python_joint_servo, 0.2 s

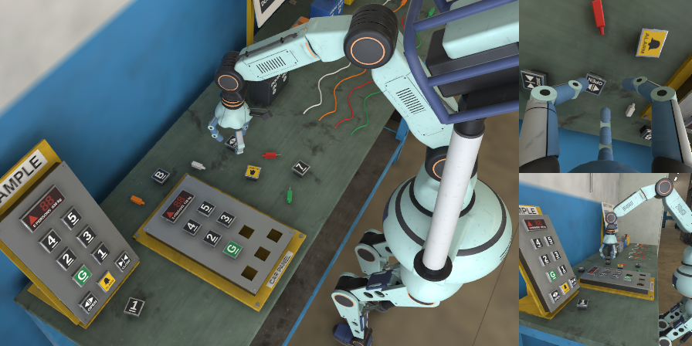R joints -15 28 91 -2 53 -64, 504 138 65, 0 1 -100, 17 99 1, 57, tips 0 -36 146, 32 19 147, -32 18 147. Torso joints 268. Base. Camera -20 957 1263, 28 -51 -81, -87 -50 2
arm.servo_j([-0.260, 0.485, 1.593, -0.038, 0.924, -1.120])
arm.gripper.move(0.057)
arm.move_thumb(0.000, -0.036, 0.146)
arm.move_index(0.032, 0.019, 0.147)
arm.move_middle(-0.032, 0.018, 0.147)
torso.move(0.268)
base.move(0.000, 0.000, 0.000)

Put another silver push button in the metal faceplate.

arm.servo_j([-0.228, 0.502, 1.568, -0.042, 0.928, -1.248])
arm.move_index(0.031, 0.019, 0.147)
